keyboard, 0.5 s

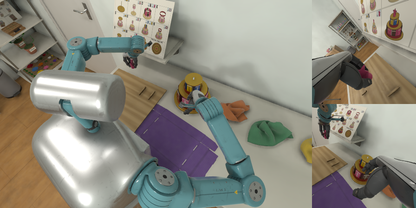R 64 697 450, -40 90 15, 34 0 94, 61, tips 15 9 124, 21 85 125, 4 85 125. L -230 735 789, 0 100 0, 81 0 -59, 19, tips 15 -27 124, 21 -62 125, 4 -60 125. Base. Camera 990, -10 83 56, 99 12 0

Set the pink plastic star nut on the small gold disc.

L> x15 B 6 -57 -10.6
